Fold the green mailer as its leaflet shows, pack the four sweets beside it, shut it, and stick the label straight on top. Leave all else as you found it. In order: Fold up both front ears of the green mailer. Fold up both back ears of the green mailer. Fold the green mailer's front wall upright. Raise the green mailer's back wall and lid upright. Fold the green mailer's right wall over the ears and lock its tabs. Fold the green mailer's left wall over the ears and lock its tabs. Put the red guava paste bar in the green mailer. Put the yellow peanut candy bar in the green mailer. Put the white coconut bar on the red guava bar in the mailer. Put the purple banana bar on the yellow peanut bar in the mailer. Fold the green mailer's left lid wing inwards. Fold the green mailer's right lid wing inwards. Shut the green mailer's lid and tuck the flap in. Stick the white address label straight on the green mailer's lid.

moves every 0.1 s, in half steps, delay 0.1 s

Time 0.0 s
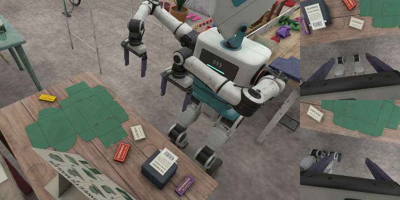C546 R488686491500600500430500571128e507621564 L539685430500600500430500571128e594629380

hold
B500500498
B500500492
B500500484
B500500475
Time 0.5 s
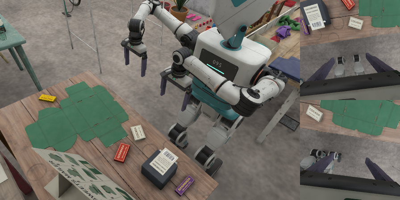C546 R488686494500600500432500573128e509621566 L538685431500600500431500573128e591629380

R500500502 B500500467
B500500460
L500500502 B500500454
B500500447
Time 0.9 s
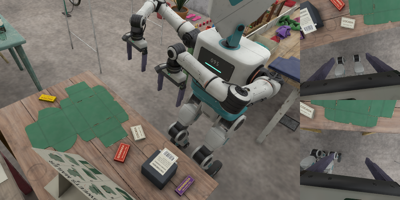C546 R491686509500600500441500580128e519621578 L532685441500600500440500580128e579629384

R500500502 B500500440
B500500435
B501500431
B501500426
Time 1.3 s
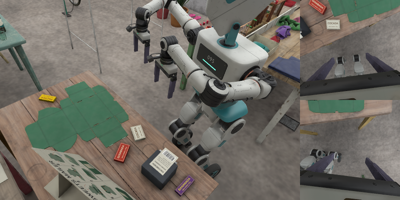C546 R498686533500600500457500590128e540622595 L525685458500600500457500590128e560629392

L498500500 B500500423
B500500420
B500500419
B500500418
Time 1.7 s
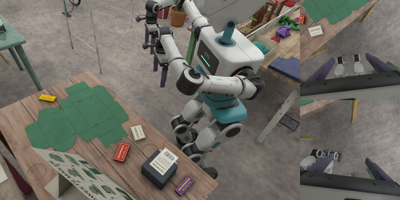C546 R513686559500600500480500598128e569622610 L522685480500600500480500598128e540629408

R502500500 B500500418
L502500502 B500500418
B500500420
L500500500 B500500422
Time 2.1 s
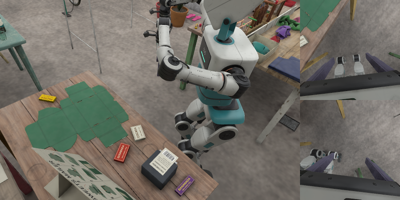C546 R535686582500600500505500600128e601622618 L524685503500600500505500600128e524629429

R500500500 B501500425
B501500429
B500500434
B500500439
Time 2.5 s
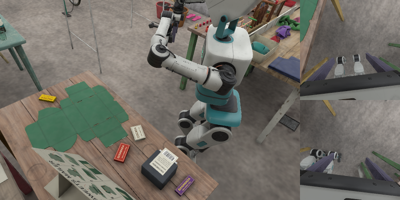C546 R558686597500600500527500596128e631622617 L530685523500600500526500596128e514629450

B500500445
R498500500 B500500452
B500500458
L500500498 B500500465
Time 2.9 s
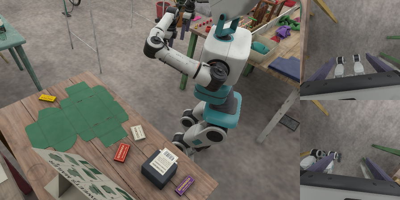C546 R576686604500600500541500591128e651622613 L537685535500600500541500591128e510629466

B500500473
R498500500 B500500482
B500500490
R498500498 L498500498
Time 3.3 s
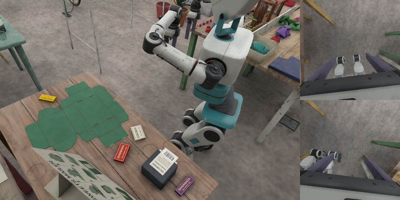C546 R583686607500600500546500589128e658621611 L540685539500600500546500589128e509629472

hold
hold
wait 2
B501500500
B508500501
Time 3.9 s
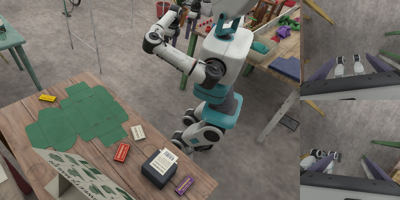C546 R583686606500600500546500589128e658621611 L540685539500600500546500589128e509629472

B517500502
B528500503
B538500504
B546500505
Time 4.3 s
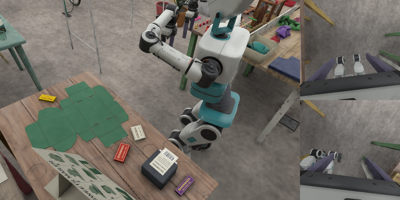C546 R575686610500600500546500589128e647621616 L532685543500600500546500589128e499629476

B553500506
B559501506
B563501507
B566500507
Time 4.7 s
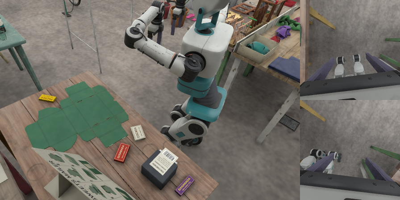C546 R551686620500600500544500590128e622621628 L510685552500600500544500590128e477629485

B568500507
B567500507
B565501507
B562501507
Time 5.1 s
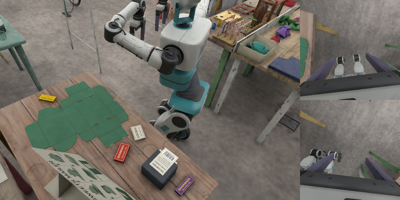C546 R522686632500600500542500591128e593621642 L482685563500600500542500591128e451629496

B557501507
B550500506
B542500504
B534500503
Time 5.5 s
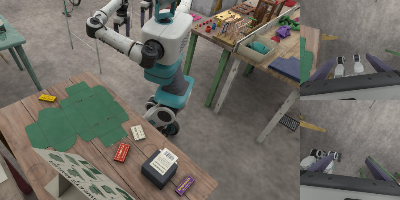C546 R497686641500600500541500591128e570621652 L459685572500600500540500592128e431629503

B524500503
B514500502
B505500502
B500500506
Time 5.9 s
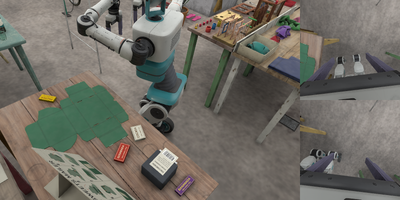C546 R488686645500600500540500592128e562621655 L450685575500600500540500592128e424629505

B499500515
B500500525
B501500534
R498500498 L498500498 B501500542
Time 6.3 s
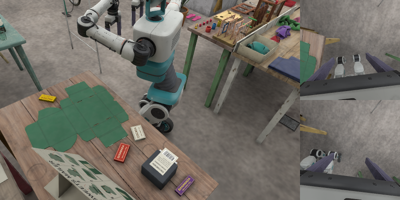C546 R482686642500600500535500594128e554621657 L448685570500600500535500594128e426629498

B500500550
R498500500 B500500558
B500500564
R498500500 B500500569
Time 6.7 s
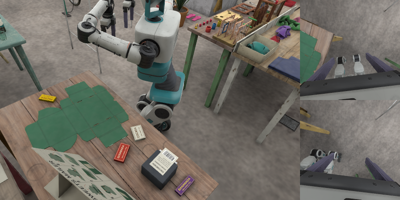C546 R463686633500600500519500598128e530621659 L441685556500600500519500598128e432629480

B500500574
B500500577
B500500579
B500500581
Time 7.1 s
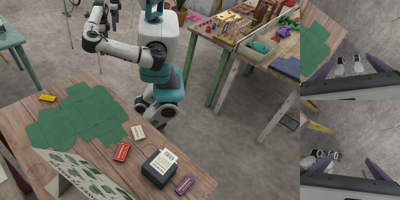C546 R440686616500600500497500600128e499620656 L436685536500600500496500600128e445629459

B500500581
L500500498 B500500579
B500500577
B500500574
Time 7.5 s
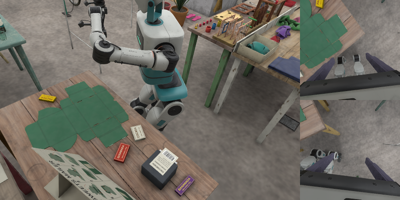C546 R421686591500600500473500596128e468620645 L436685513500600500472500596128e463629441

B500500569
B500500564
L500500502 B500500558
B500500550
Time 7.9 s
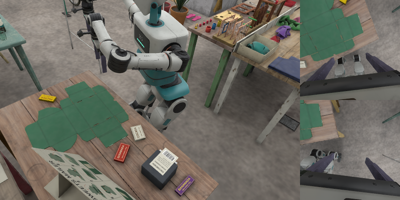C546 R409686568500600500453500588128e446620630 L440685494500600500453500588128e481629429

B500500542
B500500533
R500500502 B500500525
L500500502 B500500515
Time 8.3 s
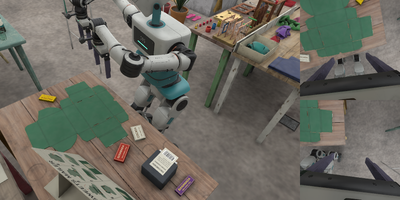C546 R405686553500600500443500582128e435621621 L445685484500600500443500582128e491629425

R502500502 B500500506
hold
hold
hold
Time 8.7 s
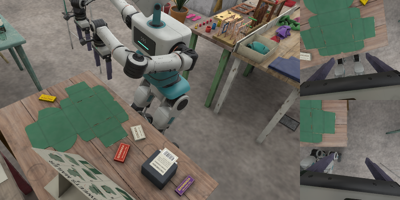C546 R405686551500600500442500581128e434621620 L445685483500600500441500581128e492629425

hold
R511538520500506500460 L521520471500500500460
R521572537502510500460 L540538441500498500460
R521572533502508500460 L540538441500498498460
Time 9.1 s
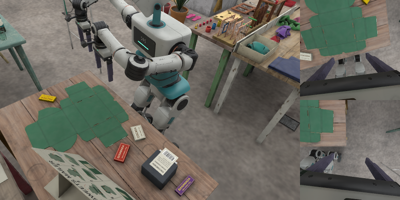C546 R407694555500600500445500583117e434633625 L449689477500600500441500581117e496631418

R517556524502506502460e496676506 L531530453498500498460
R515550522500506502460e508662494 L525526461498500498460
R517556522502508500460e524598501 L529528457498498498460
R524570513504508500460e530536515 L540536443498498500460
